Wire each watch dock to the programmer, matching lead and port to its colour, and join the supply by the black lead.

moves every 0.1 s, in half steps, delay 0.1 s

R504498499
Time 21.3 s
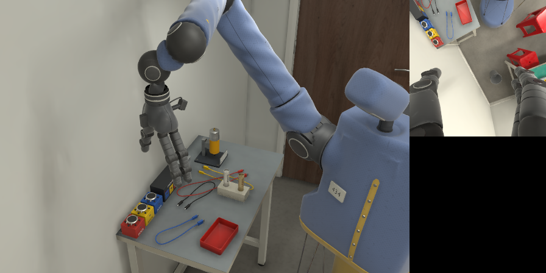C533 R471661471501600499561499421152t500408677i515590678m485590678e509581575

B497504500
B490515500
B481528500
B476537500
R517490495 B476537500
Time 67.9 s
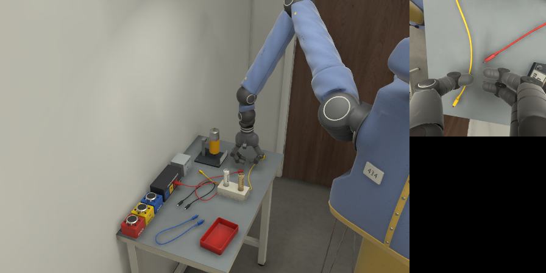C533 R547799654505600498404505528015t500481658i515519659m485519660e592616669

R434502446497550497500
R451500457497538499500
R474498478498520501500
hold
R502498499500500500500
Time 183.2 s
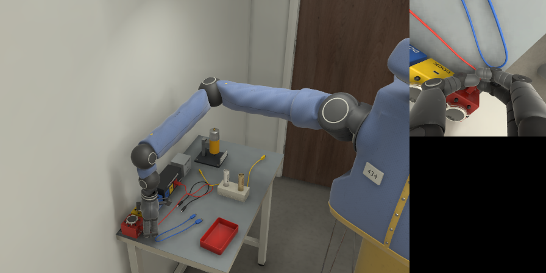C533 R443802546492600501520503402000t500492657i515505659m485509661e507692632

R491496505t500503498i500496498m500491496
R491496504
R490498502t500504498m500490495
R491500504
R491500505t500505497i500495497m500489495
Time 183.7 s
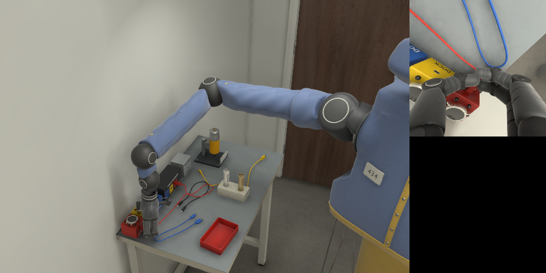C533 R442802546492600501520503402000t500493656i515504659m485510661e507692632

hold
R492498507
R491496505
Rt500506496i500494497m500487494
hold
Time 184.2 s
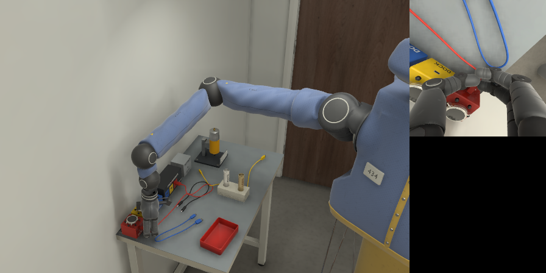C533 R442802546492600501520503402000t500493656i515504658m485510661e507692633

R491498504
Rt500507495i500493496m500486493
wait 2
Rt500508495i500493496m500485493
R490498506
R488498507t500509494i500492495m500485492
hold
R486496508
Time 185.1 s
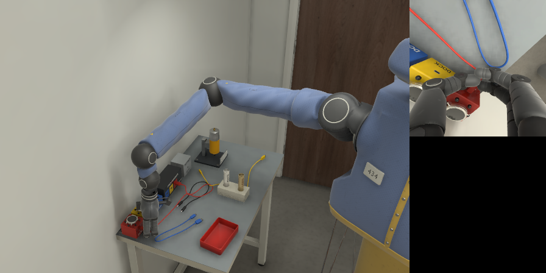C533 R442802546492600501521503402000t500494656i515503658m485510661e507692633

Rt500510494i500491495m500483492
R488498509
hold
R488500509t500511493i500490494m500481490
R488502507
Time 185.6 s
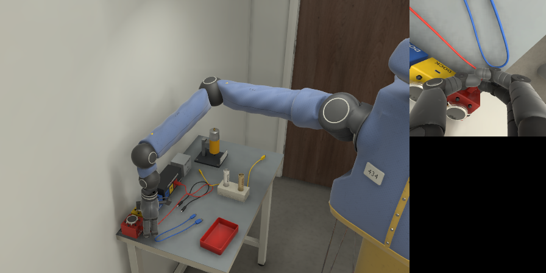C533 R442802546492600501521503402000t500495656i515503658m485511661e507692633

R487500505
R486498503t500512492i500489494m500480490
R487498505
R488498507
hold
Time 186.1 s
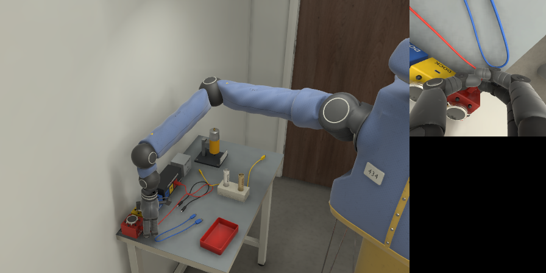C533 R442802546492600501521503402000t500495655i515503658m485511661e507692633

hold
R486498508
R487500510
Ri500488493m500480489
R485500512
R485498510
R485496510
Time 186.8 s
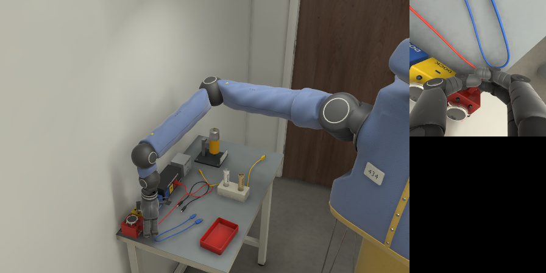C533 R442802546492600501521503402000t500495655i515503658m485511661e507692633

R484496508
hold
hold
R490498506t500509493i500491494m500482490
R493498505t500499498i500502498m500493495
R497500503t500486502i500514501m500506498
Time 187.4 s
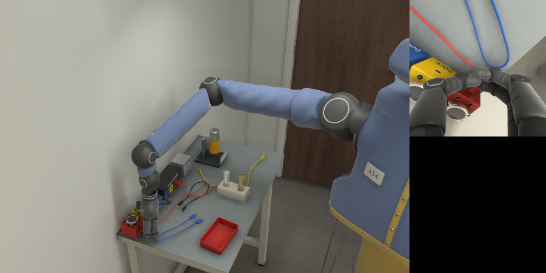C533 R442802546492600501521503402000t500495655i515503658m485511661e507692633

R501498502t500482504i500518502m500510500
Rt500481505i500515503m500511501
Rt500484504
R501490502t500486503m500503500
R503482501t500488504m500500499
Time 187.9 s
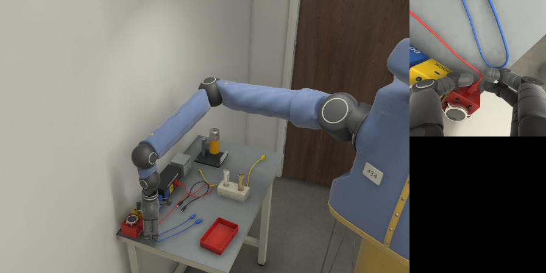C533 R443802546492600502519503402020t500479657i515521660m485522660e507692633

R506472500t500491503m500499500
R514464497t500495502
R524456491t500499500
R530456488t500506499
R520470492t500507498
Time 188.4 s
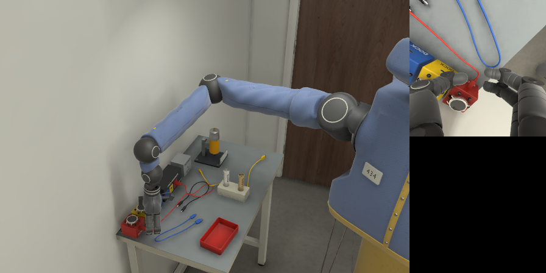C533 R446794545492600501519503402029t500469660i515521660m485522660e507689634

Rt500506498
hold
Rt500502500
R502494499t500496500i500506500m500505500
R502482499t500487501i500514501m500513501
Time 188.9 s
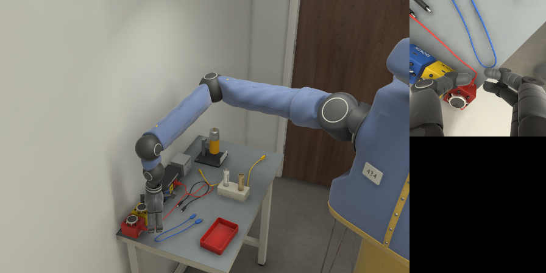C533 R448792545493600501520503402022t500476659i515521660m485522660e508688635

R504472499t500485507i500521513m500521513
R504468499t500482516i500518516m500518516
R504468499t500489514e498484501
R502466499i500504505m500504505e499476503
R502468499e499476503
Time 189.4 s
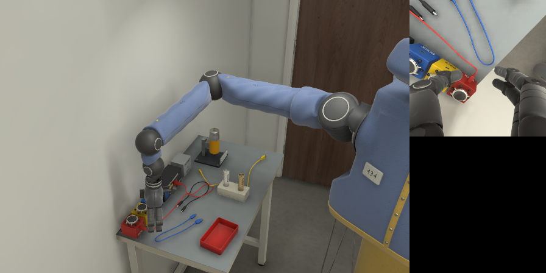C533 R448785544492600501520503402067t500455674i515545676m485545676e508686635

R504476500500502500500t500499500e498480501
R504478500500504500500e498482501
R505480502499504498500t500499500e501484504
R505480502499504498500t500499500e501484504
R505480502500506500500e501484504
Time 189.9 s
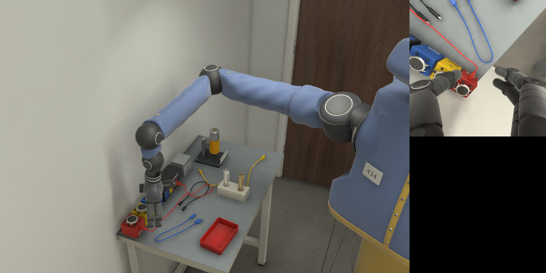C533 R448779545493600501517502402069t500454675i515546676m485546676e507680636

R504480500e501486504
R504480500500504500500e499482503
R505480502500504500500e501484502
R505480502500506500500e500482504
R505482502e499484503
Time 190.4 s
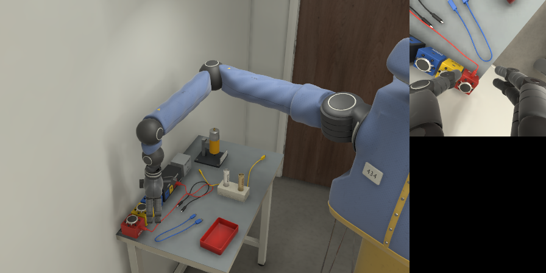C533 R448775545493600501513502401070t500453675i515546676m485546676e508675636

R504478500500504500500e499486503
R504480500500504500500e499488503
R505484502500504500500e503488503
R506488504500504500500
R508494505500504500500
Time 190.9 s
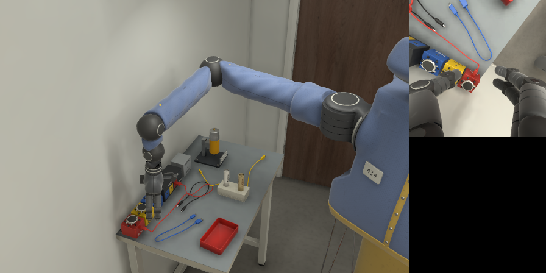C533 R449771546493600502510502400070t500453675i515546676m485545676e508671637

R508496505500504500500
R508496503
R508496503500502500500
R508496505500504500500
R508494505
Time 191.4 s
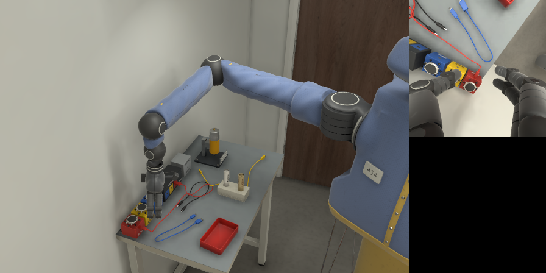C533 R450771548493600502506502400070t500453675i515546676m485545676e509671638

R508494505500504500500
R508494505
R507496506500502500500
R507496506500504500500
R508494503
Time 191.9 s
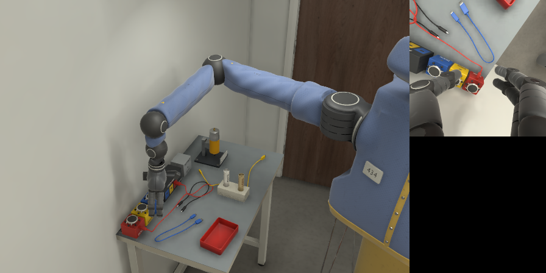C533 R452770549493600502503502400070t500453675i515546676m485545676e511671640

R508494503500502500500
R508496505500504500500
R508496505
R508494505500502500500
R508494505500504500500
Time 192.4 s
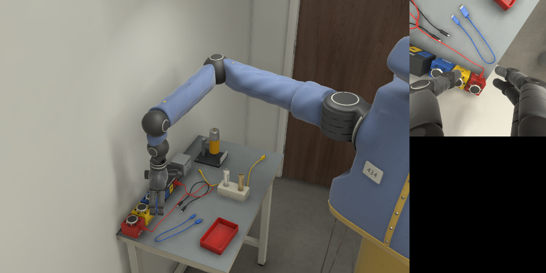C533 R453770551493600502500502400070t500453675i515546676m485545676e512671641

R507494506
R508496505500502500500
R508496503498502501500
R508496503498504501500e507502508
R508494505500504500500e505502507
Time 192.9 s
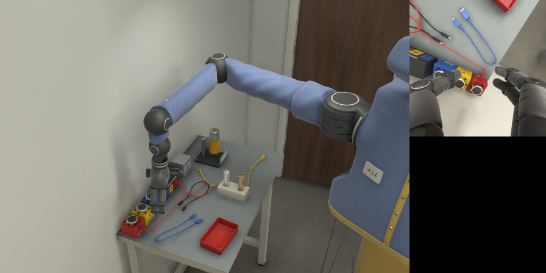C533 R454769552493600502497501400070t500453675i515546676m485545676e514671643

R508494505e504502505
R506494504500502500500e506500504
R506496504500504500500e507502506
R508496505499504498500e507502506
R510496505e507502506
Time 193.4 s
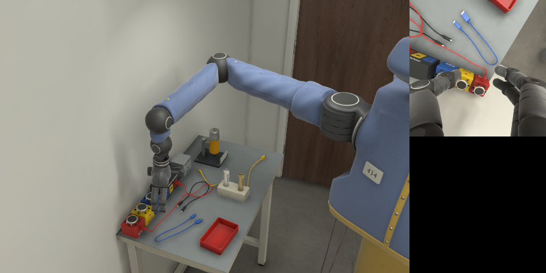C533 R456769554493600502494501400070t500453675i515546676m485545676e515671644

R510496503500504500500e507502506
Re506500504
R504498500e503502503
Re503502501
Re503500501
Re503500501
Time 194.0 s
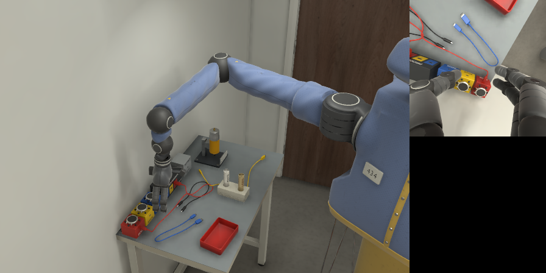C533 R457769554494600502492501400070t500453675i515546676m485545676e516671645

Re503500501
Re503502501
Re503502501
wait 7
R504488499e501492502
R504472499e501476502
R502456499e503462503
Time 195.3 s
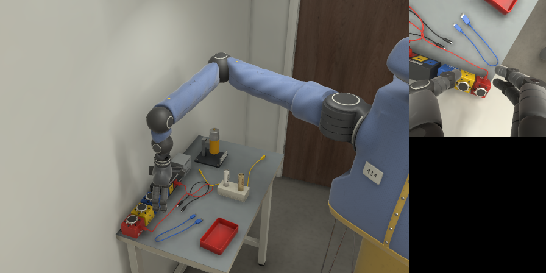C533 R457769554494600502492501400070t500453675i515546676m485545676e516670645

R502446499e507456506
R504440499e509454507
R504444499e507456506
R504452500e503456503
R502456499e499458498
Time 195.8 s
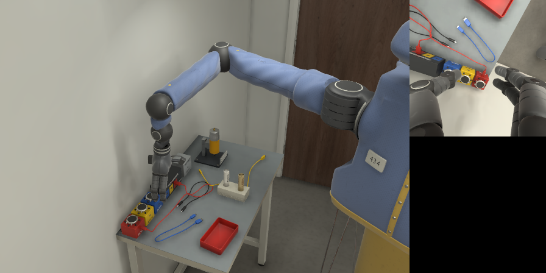C533 R457756554493600501492500400070t500453675i515546676m485545676e517658645

R502468499e494462496
hold
R504494499
hold
hold
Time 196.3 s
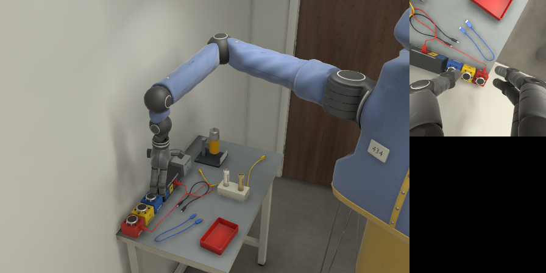C533 R457749554494600502492501400070t500453675i515546676m485545676e516651645

hold
R520502518493508498500
R539510539487516499500
R555516558482524498500
R565518567481528496500e610494577
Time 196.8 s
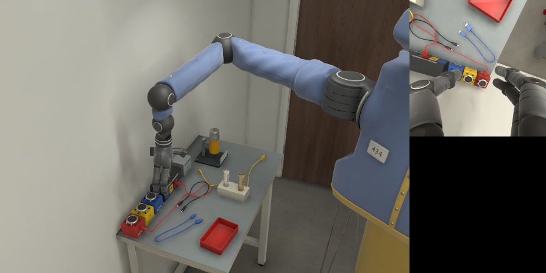C533 R459750557495600499488498401070t500453675i515546676m485545677e523652651

R571520571482532498500e620490576
R571518571487534501500
R571516573494534500500
R570512576497536499500
R570512576499536498500e605498543
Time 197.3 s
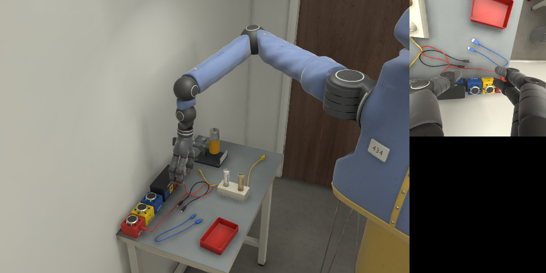C533 R478756578493599487458485411070t500453675i515546676m485545677e553650669

R570510576502536499500e604502537
R570510576502538499500e603496528
R571510577501540497500e601492523
R570508576501538497500e605494521
R570510576501540497500e603492516
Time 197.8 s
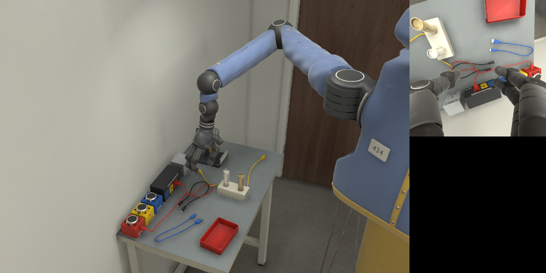C533 R495760597490599490431486429070t500453675i515546676m485545677e582649679

R570514574501540497500e594494509
R571516573503542497500e597498507
R571516571501542497500e598498503
R571514571501544497500e592494499
R571516571501546497500e586496494
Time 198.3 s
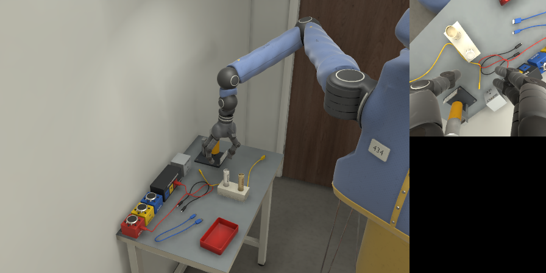C533 R515764620489599495408488464070t500453675i515546676m485545677e611647682

R573518570501546497500e587500492
R571520571501546497500e588504489
R568522570501546497500e575496488
R568528570501546497500e553460488
R564528570499546498500e523414489
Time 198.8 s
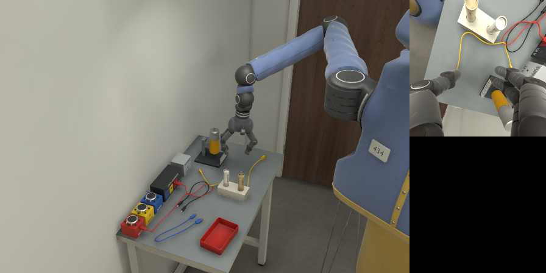C533 R534770640490600500401490507070t500453675i515546676m485545677e636646679

R562536570500544500500e502398489
R557540570503542501500e481408490
R552546568501542502500e463424493
R548546563500540500500e454438497
R541544555500534500500e442454499
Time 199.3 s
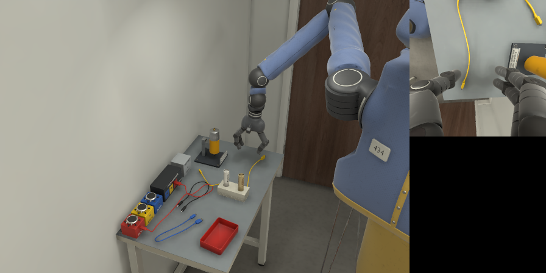C533 R550781660492600504412491547070t500453675i515546676m485545677e636621676

R533538545501526502500e440466500
R526528533501520502500e449480501
R519520522501514502500e471500503
R511510511502508499500e489510504
Re495512504
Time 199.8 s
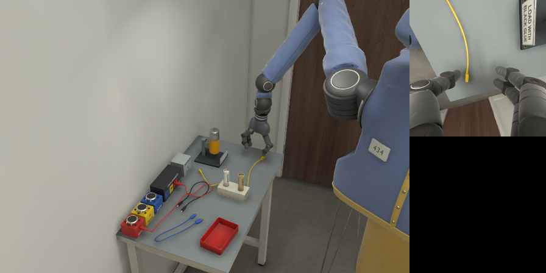C533 R558791672493600505425492566070t500453675i515546676m485545677e624612676

hold
hold
hold
hold
R497498497
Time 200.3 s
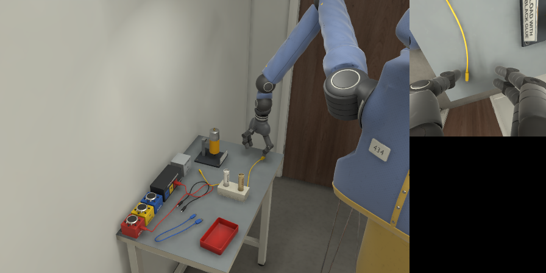C533 R559792673494600506427491567070t500453675i515546676m485545677e624613676

hold
R499498496
hold
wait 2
R496504519
R495514536
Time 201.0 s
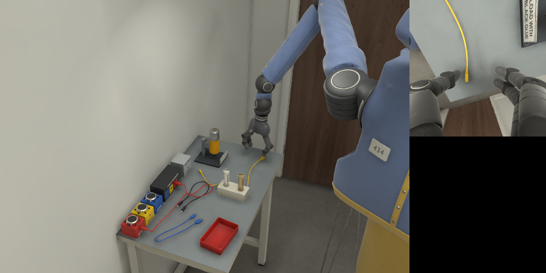C533 R559792673494600506427491567070t500453675i515546676m485545677e624613676

R495520536499498503500
R495522526
R499520513
R500512500502500499500
R504504494
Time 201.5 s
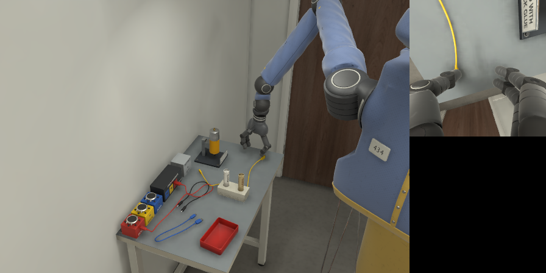C533 R557798681493600505426491567070t500453675i515546676m485545677e622618677

R509504490
R512506487
R514508486t500496501
R512512487t500493502
R507518491t500494502
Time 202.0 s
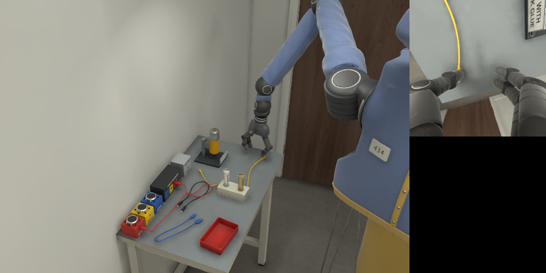C533 R560798679494600505426492567066t500457674i515546676m485545677e622618677

R497512499
R493504503t500501500
R494500502t500502500
R496500500t500504500
Rt500506500
